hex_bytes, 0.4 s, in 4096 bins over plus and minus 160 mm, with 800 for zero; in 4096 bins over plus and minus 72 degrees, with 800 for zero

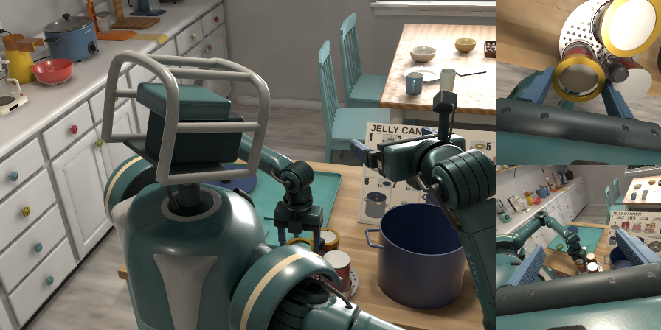R 198 423 766, -19 24 95, 98 -1 20, 110. L 63 877 1071, 0 100 0, 95 0 -31, 73. Base. Camera 1876, -4 51 86, 100 8 0

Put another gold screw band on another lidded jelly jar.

8008008008008008000007FE8018CB800800800738800800800
